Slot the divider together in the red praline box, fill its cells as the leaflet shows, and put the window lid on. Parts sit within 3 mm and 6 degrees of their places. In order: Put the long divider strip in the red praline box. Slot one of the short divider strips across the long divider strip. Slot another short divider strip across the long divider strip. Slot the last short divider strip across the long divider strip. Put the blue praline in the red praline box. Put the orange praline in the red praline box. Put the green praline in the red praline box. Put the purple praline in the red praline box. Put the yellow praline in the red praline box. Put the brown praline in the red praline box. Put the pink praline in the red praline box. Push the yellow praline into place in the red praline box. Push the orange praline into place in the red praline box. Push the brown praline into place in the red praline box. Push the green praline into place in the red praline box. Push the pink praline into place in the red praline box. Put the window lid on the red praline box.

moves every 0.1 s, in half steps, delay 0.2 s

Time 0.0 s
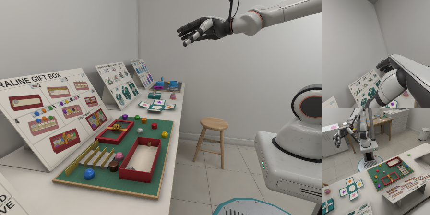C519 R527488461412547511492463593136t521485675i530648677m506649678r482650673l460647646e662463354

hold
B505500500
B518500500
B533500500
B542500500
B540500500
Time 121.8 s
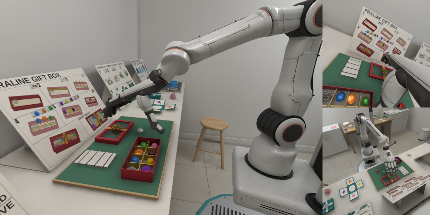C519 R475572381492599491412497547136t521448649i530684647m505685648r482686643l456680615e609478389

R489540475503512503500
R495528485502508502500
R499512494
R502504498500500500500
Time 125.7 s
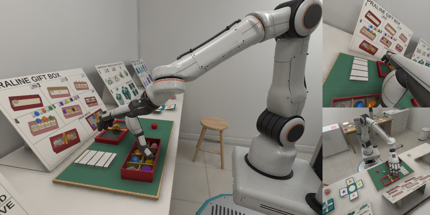C519 R470584374488599497419492558136t521447649i530684647m505685648r482686643l456680615e598480385

R502464500
R502474500
hold
hold
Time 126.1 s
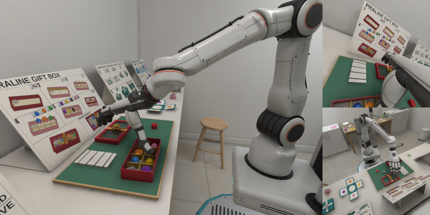C519 R470578374488599497419492558136t521447649i530684647m505685648r482686643l456680615e600479386

hold
R490490516
R477484530
R466494541
R463508545
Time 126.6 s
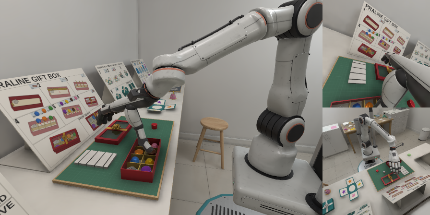C519 R468577376488599498419492558136t521447649i530684647m505685648r482686643l456680615e599480386

R471518537
R483520523
R493512513
hold
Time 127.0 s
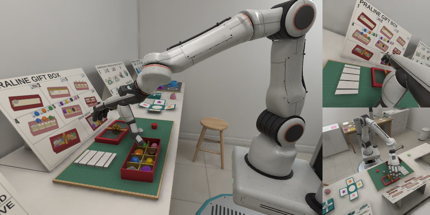C519 R461580384489599497419493558136t521447649i530684647m505685648r482686643l456680615e593481386

hold
hold
R502500500
R502504500
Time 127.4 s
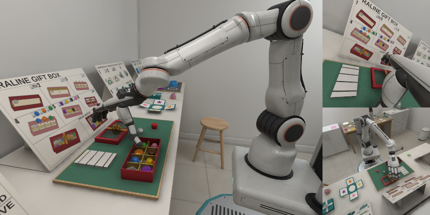C519 R460581384489599497419492558136t521447649i530684647m505685648r482686643l456680615e592481386

R502508500
R502508500
R502508500
R502506500
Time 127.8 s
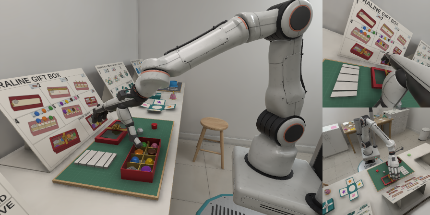C519 R460582384489599497419492558136t521447649i530684647m505685648r482686643l456680615e592481386

R502504500
R502502500
R502502502
R502502502
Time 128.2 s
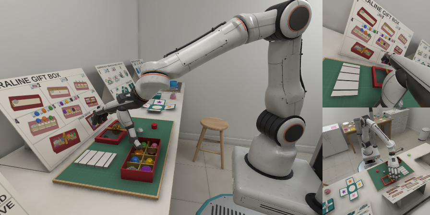C519 R460584384488599497419492558136t521447649i530684647m505685648r482686643l456680615e591481386

R502502502
R502502500
R502502500
R502502500
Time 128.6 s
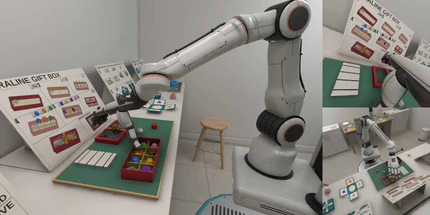C519 R460584384488599497419492558136t521447649i530684647m505685648r482686643l456680615e591481386

R502498500
hold
hold
hold
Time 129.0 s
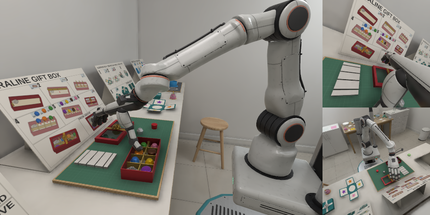C519 R460585384489599497419492558136t521447649i530684647m505685648r482686643l456680615e590481386

hold
R502498502
hold
Rt499500500
R502500500
hold
R503500503
R503500507
R500498510
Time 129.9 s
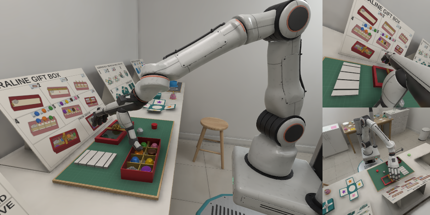C519 R460585384489599497419492558136t521447649i530684647m505685648r482686643l456680615e590481386

R500498510
R500498510
hold
hold
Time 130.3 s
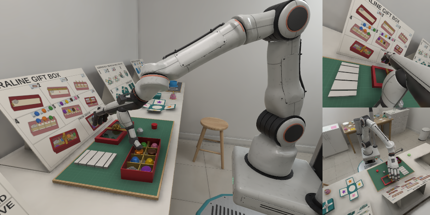C519 R460585386489599497419493558136t521447649i530684647m505685648r482686643l456680615e590481386

Rt500501500
Rt500501500
R502494500t501500500
R502486500t501500500
R502472502
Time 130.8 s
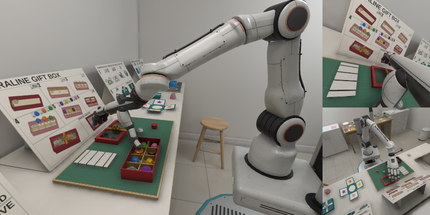C519 R460584386489599497419493558136t521448649i530684647m505685648r482686643l456680615e591481386

R502464502
R502474500
R502490500
hold
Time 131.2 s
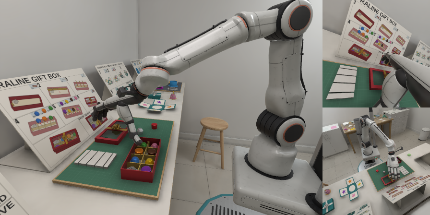C519 R460579386488599497419492558136t522448649i530684647m505685648r482686643l456680615e593481387

hold
R515492499
R530486496
R544492496500502502500
R548504497
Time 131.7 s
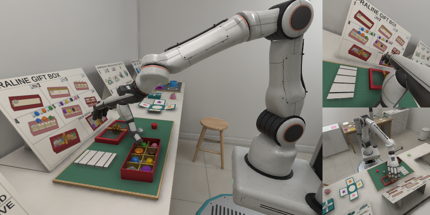C519 R463578386488599497419492558136t522448649i530684647m505685648r482686643l456680615e596480387

R539512499498500500500
R525514498
R513512499
hold
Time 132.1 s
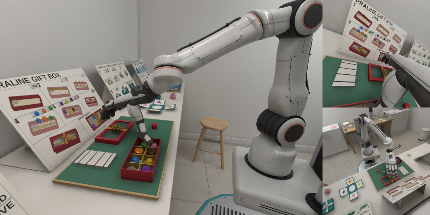C519 R471580385487599497419492559136t522448649i530684647m505685648r482686643l456680615e602479388

hold
hold
R502500502
R502504502
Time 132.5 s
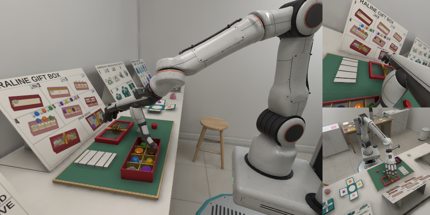C519 R471580385488599497419492559136t522448649i530684647m505685648r482686643l456680615e602479388

R502508500
R502510500
R502510500
R502508500500500500500
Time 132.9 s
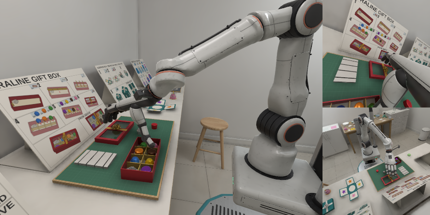C519 R471582385488599497419492558136t522448649i530684647m505685648r482686643l456680615e602479387

R502506500
hold
R502502500
R502502500
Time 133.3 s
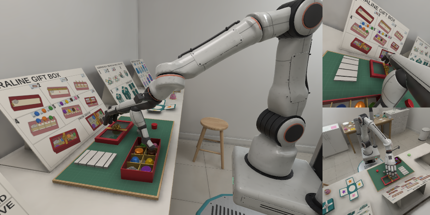C519 R471584385488599497419492558136t522448649i530684647m505685648r482686643l456680615e601479387

R502504502
R502502502
R502502500t500499500
R502502500
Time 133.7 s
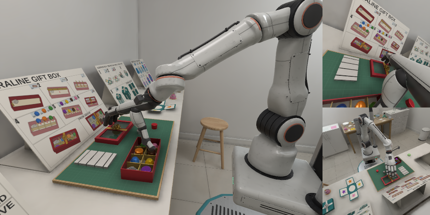C519 R471585385488599497419492558136t522447649i530684647m505685648r482686643l456680615e600479387

R502498500t499500500
Rt499500499
hold
hold
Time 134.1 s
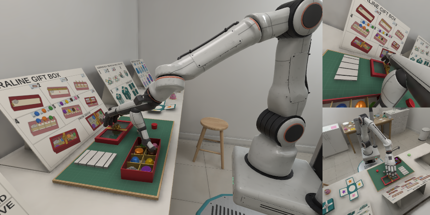C519 R471585385489599496419493558136t521447649i530684647m505685648r482686643l456680615e600479387

hold
hold
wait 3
R500498498
hold
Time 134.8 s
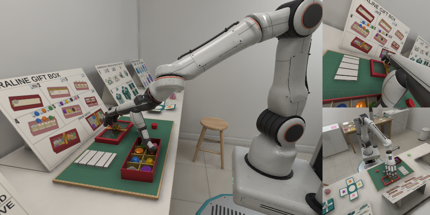C519 R471585385488599497419492558136t521447649i530684647m505685648r482686643l456680615e600479387

R500500498
R500500498
hold
hold
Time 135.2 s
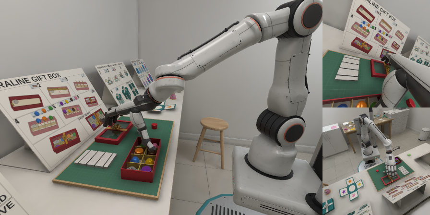C519 R471585384488599497419493558136t520447649i530684647m505685648r482686643l456680615e600479387

Rt501500500
R502494502
R502486502
R500472500
R502464500
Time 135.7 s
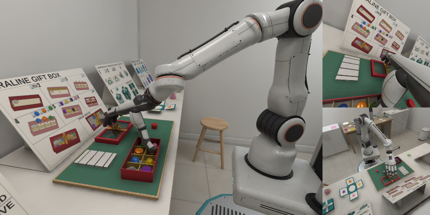C519 R471584384488599497419492558136t521447649i530684647m505685648r482686643l456680615e601479387

R502474500
R502490502
hold
hold
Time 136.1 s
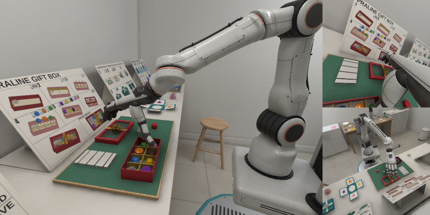C519 R471579384488599497419492558136t521447649i530684647m505685648r482686643l456680615e603479388

R493490515
R481482530502498500500
R471490547
R470506553
R476516544500500500500
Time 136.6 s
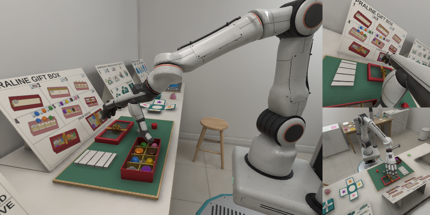C519 R468577388488599497419492557136t521447649i530684647m505685648r482686643l456680615e600479388

R483516529
R493510513
hold
hold
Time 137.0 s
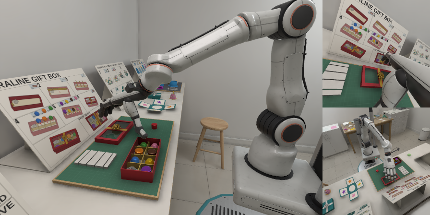C519 R463580396489599497418493557136t521447649i530684647m505685648r482686643l456680615e595480389

hold
R502500502
R502504502
R502508500
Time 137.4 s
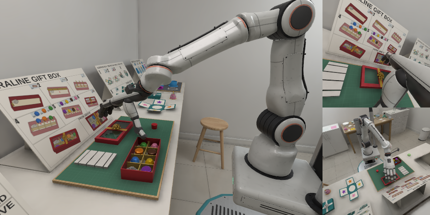C519 R463580396489599497419492557136t521447649i530684647m505685648r482686643l456680615e596480389

R502508500
R502508500
R502506502
R502504502
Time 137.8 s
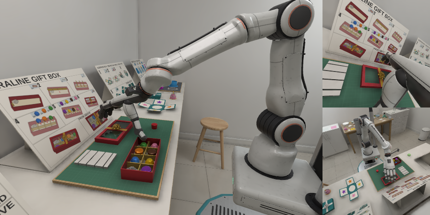C519 R463583397489599497419492557136t521447649i530684647m505685648r482686643l456680615e595480389

R502502500
hold
R502500500
R502502502
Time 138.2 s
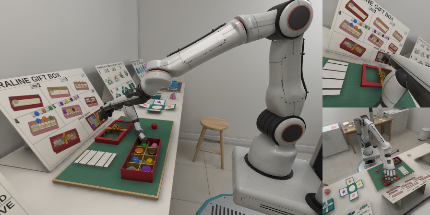C519 R463584397489599497419492557136t521447649i530684647m505685648r482686643l456680615e594480389

R502502502
R502502500
R502502500
R502504500
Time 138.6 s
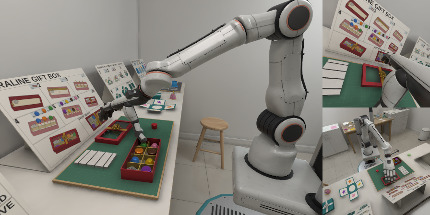C519 R463584397489599497419492557136t521447649i530684647m505685648r482686643l456680615e594480389

R502498500
hold
hold
hold
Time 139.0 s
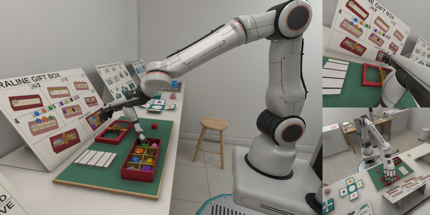C519 R463584397489599497418493557136t521447649i530684647m505685648r482686643l456680615e594481389

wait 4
R500498502
R495498503
R493498503
R494498501
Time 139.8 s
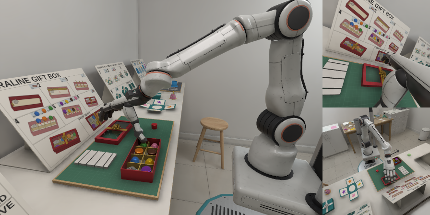C519 R463584397489599497418492557136t521447649i530684647m505685648r482686643l456680615e593481389

hold
hold
hold
hold
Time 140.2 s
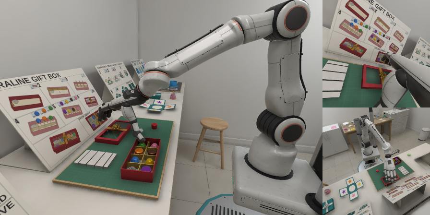C519 R461584397489599497418492557136t521447649i530684647m505685648r482686643l456680615e592481389

R502494502
R502488502
R502472500
R502462500
R502472500
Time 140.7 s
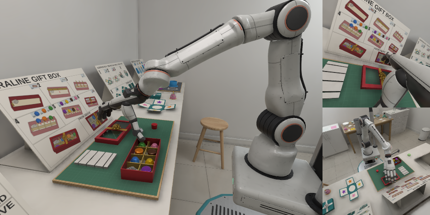C519 R461580397488599497419492557136t521447649i530684647m505685648r482686643l456680615e594481389

hold
hold
hold
R516490500
R531486499
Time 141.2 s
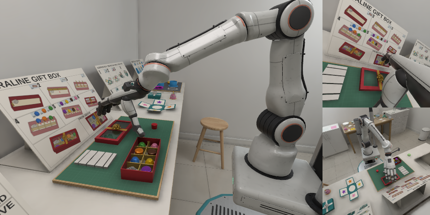C519 R461578397489599497419492557136t521447649i530684647m505685648r482686643l456680615e595480389

R546492498500502502500
R550506495
R542514495
R527516498
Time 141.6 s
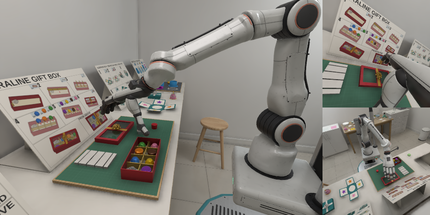C519 R468577396487599497419491558136t521447649i530684647m505685648r482686643l456680615e603479389

R512510501
R504502501
hold
hold
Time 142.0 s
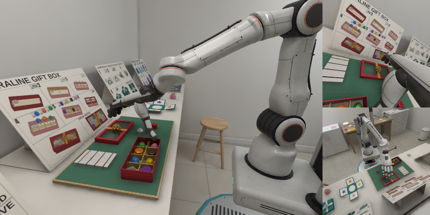C519 R473580396487599498419491558136t521447649i530684647m505685648r482686643l456680615e605479389

R502502500
R502506500
R502508500
R502510500
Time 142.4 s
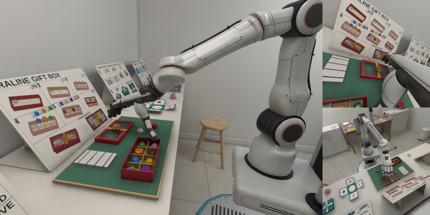C519 R473581396488599497419492558136t521447649i530684647m505685648r482686643l456680615e605479389

R502508500
R502506500
R502504500
R502504500
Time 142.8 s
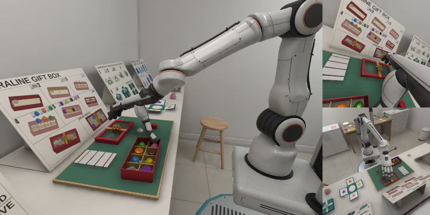C519 R473583395488599497419492558136t521447649i530684647m505685648r482686643l456680615e604479389

R500504500
R500504500
R502502502
R503502503
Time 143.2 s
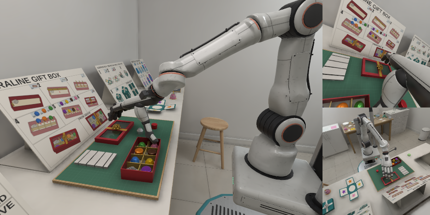C519 R473584395488599497419492558136t521447649i530684647m505685648r482686643l456680615e603479389

R502504500
R502498500
hold
hold
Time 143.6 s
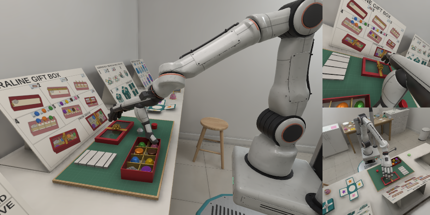C519 R473584395488599497419492558136t521447649i530684647m505685648r482686643l456680615e603479389

hold
hold
hold
hold
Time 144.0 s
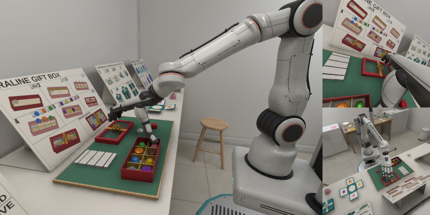C519 R473584395488599497419492558136t521447649i530684647m505685648r482686643l456680615e603479389

R502500500
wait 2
R500500502
hold
R498500502
hold
R498498502
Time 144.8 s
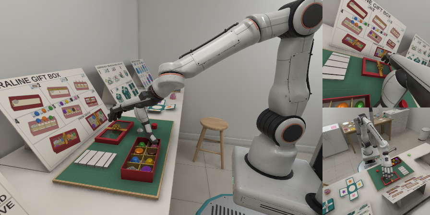C519 R473584395488599497419492558136t521447649i530684647m505685648r482686643l456680615e603479389

R498498502
hold
hold
hold
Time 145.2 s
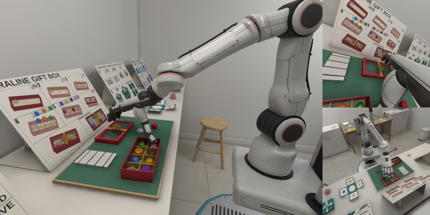C519 R472584395488599497419492558136t521447649i530684647m505685648r482686643l456680615e602479389

R502494500
R502488500
R500472502
R500462502
R502474500
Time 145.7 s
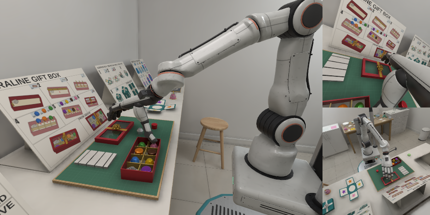C519 R472582395488599497419492558136t521447649i530684647m505685648r482686643l456680615e604479389

hold
R502498500
hold
R502496500498498500500
R508492494497490497500
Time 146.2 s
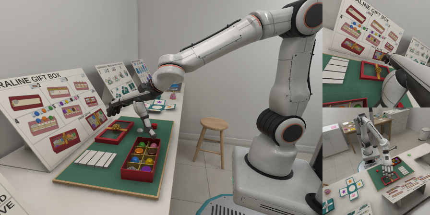C519 R472578395488599497419492558136t521447649i530684647m505685648r482686643l456680615e605479389

R513488487495482497500
R519488482491478496500
R521492480489476493500
R519496482491478496500
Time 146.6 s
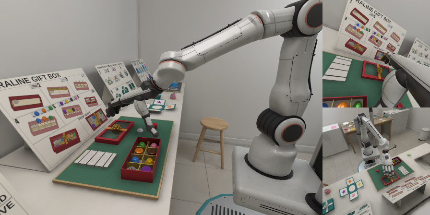C519 R475577392491599492413496548136t521447649i530684647m505685648r482686643l456680615e608478389

R514500485494484499500
R508500492496492499500
hold
hold
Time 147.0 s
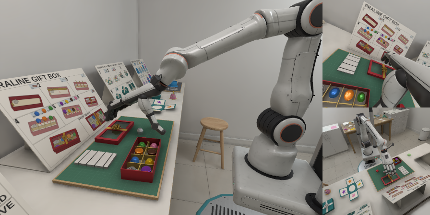C519 R478577388495599487407500537136t521447649i530684647m505685648r482686643l456680615e610478390

hold
Rt500501501i500499502
Rt500507508i501493510m501496505r500488507l500498503
Rt502518517i503480522m502490513r499437515l502475523
